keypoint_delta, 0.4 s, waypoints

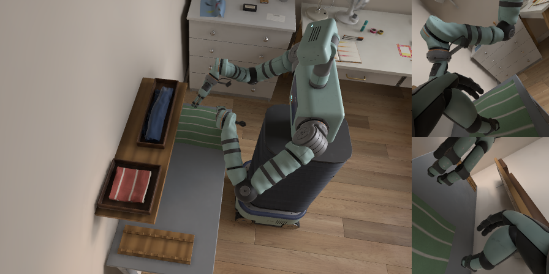R 6 1139 960, -36 93 -1, -48 -20 -85, 51, tips 13 7 105, 18 71 105, 3 71 105. L 116 1141 865, 0 98 18, 16 17 -97, 51, tips 13 -7 104, 18 -71 105, 3 -71 105. Base. Camera 2111, 3 83 55, 100 -4 0

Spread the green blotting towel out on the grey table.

R409622487519498523550522498t500500500i500500500m500500500 L514620564480494460524514471t500500500i500500500m500500500 B500500500
